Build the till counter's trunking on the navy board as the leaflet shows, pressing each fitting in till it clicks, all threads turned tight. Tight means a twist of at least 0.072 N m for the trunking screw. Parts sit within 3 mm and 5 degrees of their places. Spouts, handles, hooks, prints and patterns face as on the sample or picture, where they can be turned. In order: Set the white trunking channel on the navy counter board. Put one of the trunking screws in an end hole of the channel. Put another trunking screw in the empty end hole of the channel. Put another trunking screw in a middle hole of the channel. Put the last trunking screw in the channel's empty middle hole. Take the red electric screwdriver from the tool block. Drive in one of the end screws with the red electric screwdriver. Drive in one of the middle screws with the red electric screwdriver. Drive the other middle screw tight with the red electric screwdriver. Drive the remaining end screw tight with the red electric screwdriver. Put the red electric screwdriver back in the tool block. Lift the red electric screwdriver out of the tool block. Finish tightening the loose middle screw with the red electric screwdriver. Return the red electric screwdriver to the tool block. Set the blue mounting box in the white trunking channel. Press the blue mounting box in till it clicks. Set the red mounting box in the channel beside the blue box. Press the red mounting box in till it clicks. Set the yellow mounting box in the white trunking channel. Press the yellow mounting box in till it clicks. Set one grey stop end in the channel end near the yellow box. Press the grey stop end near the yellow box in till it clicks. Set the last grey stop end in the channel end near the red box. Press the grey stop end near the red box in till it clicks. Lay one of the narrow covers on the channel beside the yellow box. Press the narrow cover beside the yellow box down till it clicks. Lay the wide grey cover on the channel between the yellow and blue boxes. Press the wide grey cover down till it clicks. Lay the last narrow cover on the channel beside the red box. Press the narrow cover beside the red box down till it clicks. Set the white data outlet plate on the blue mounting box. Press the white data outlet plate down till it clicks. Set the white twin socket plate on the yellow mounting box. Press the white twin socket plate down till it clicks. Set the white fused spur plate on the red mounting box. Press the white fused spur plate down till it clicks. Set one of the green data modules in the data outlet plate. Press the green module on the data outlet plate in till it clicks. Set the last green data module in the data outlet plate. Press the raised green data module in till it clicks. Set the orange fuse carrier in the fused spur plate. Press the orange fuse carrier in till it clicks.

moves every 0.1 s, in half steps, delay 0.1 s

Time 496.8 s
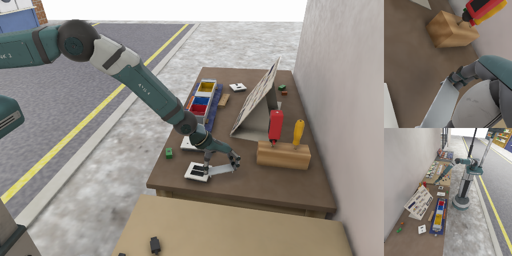C533 R516653418504599489597499523089t515496624i524601626m506599625e427536408

R439462430500510500500
R439464430498510501500
R443466435498510501500
R447468440501510502500
R457474451501510502500
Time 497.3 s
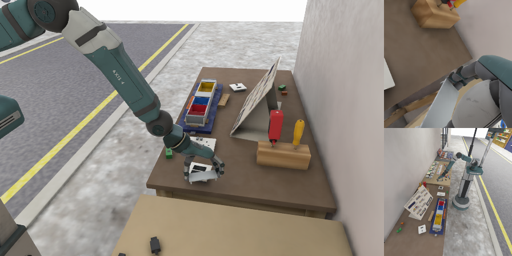C533 R500643401504599488599498514089t515496624i524601626m506599625e422517400

R468482463501508502500
R483490476
hold
R499500498t499507501m501495501
hold
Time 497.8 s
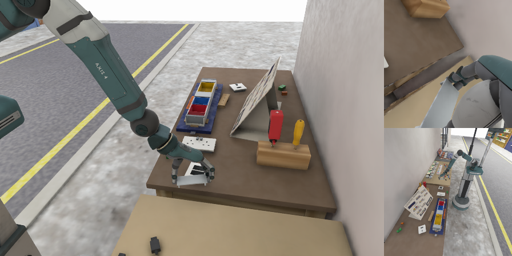C533 R493639393502599488600499508089t515496624i524601626m506599625e419511396

hold
B503500500
B509500499
B517500498
B524500498
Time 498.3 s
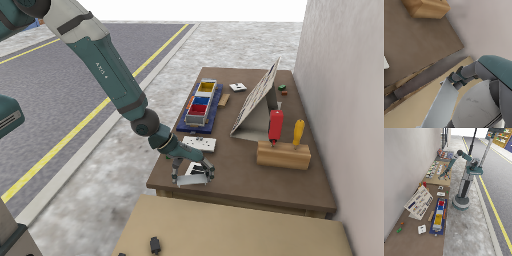C533 R493639394502599488600499508090t514496624i524601626m507599625e419511397

B531500497
B536500496
B542500495
B548500495
B553500495
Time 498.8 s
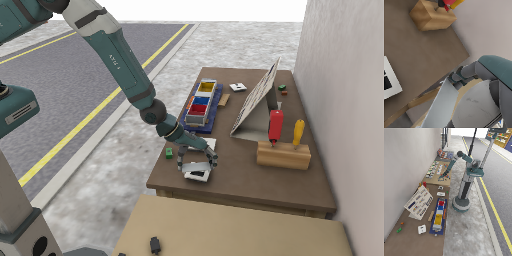C533 R497639412502599488600499507090t514496624i524601626m507599625e424511418

Rt501506501m499495500 B557500495
B561500495
B566499495
B569499494
B570500495
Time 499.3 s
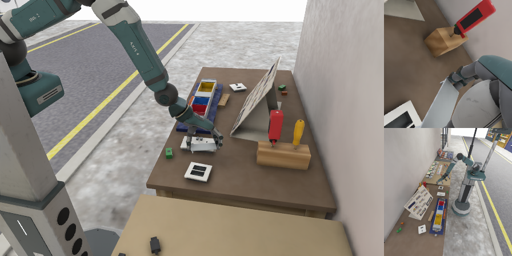C533 R504639437502599488600499506090t515496624i524601626m506599625e430511443

B572500496
B573499494
B574499493
B573500496
B572500496
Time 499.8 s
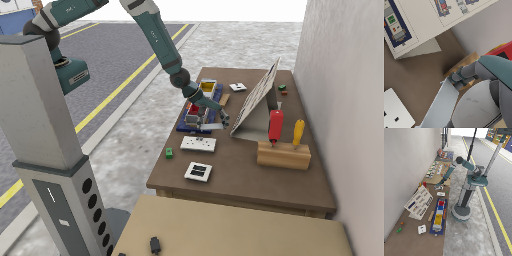C533 R514639472502599488600499503090t515496624i524601626m506599625e440511478

B571500494
B569499494
B566500495
Rt499507501 B562500496
B558500496
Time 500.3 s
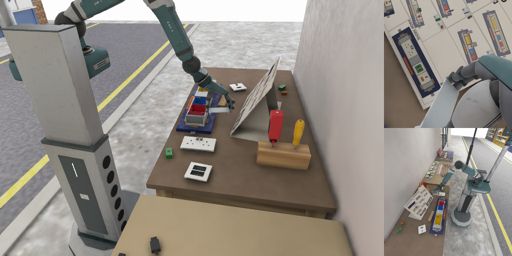C533 R525639505501599488600499502090t515496624i524601626m506599625e451511513

B553499494
B548500496
B543500498
B537500498
B531500496
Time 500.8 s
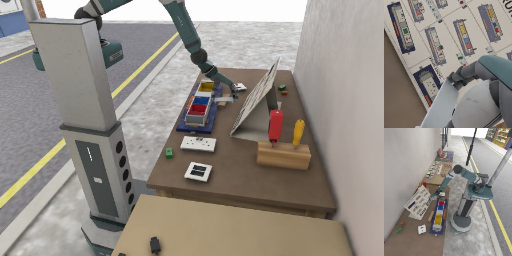C533 R533639530501599488600499500089t515496624i524601626m506599625e459511539

B524500498
B517500499
B510500499
hold
hold
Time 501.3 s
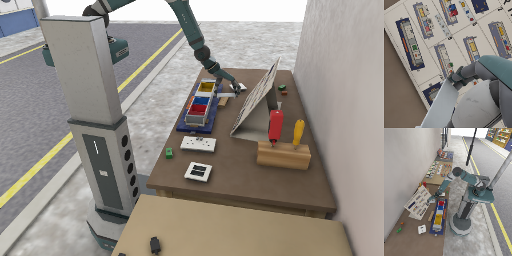C533 R536639540501599488600499499089t515496624i524601626m506599625e462511549

hold
hold
hold
hold
hold
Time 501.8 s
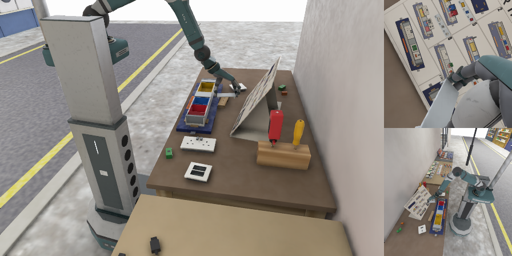C533 R536639540501599488600499499089t515496624i524601626m506599625e463511549

R480506489500502500500
R456512481500506500500
R433518469500508500500
R415522460500510500500
R407526455500512500500
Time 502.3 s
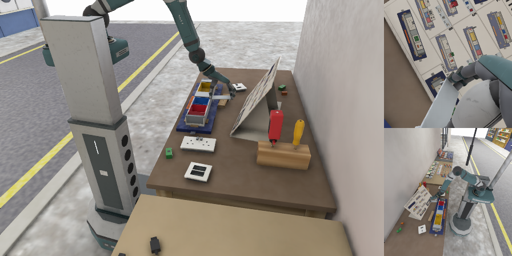C533 R528641536501599488600499496089t515496624i524601626m506599625e461509547

R406528453500514500500
R412526457498514501500
R421522461498512501500
R438516469498510501500
R454512477500508500500
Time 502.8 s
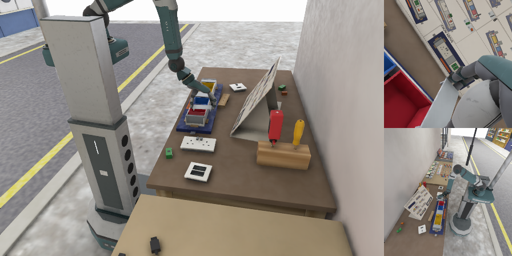C533 R504648525500599487599498484089t515496624i524601626m506599625e459509538

R475508485
hold
R498500496
R499498498501500502500
hold
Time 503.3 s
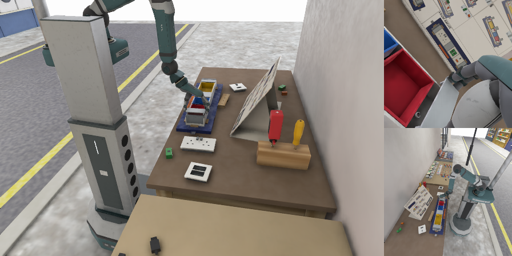C533 R498650522499599487598498480089t515496624i524601626m506599625e458510535

R500500500500500500500
hold
R500500500
hold
R501502502
R502506505499500498500
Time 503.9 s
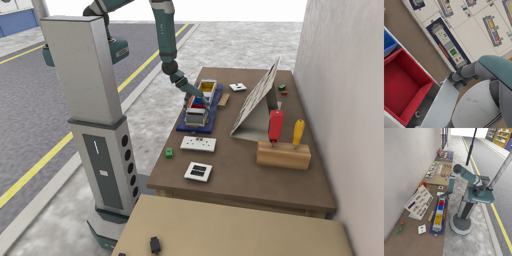C533 R498650522499599487598498480089t515496624i524601626m506599625e458510535

R502508505
R501510502
R500510500500500500500
R500510500
R500510500
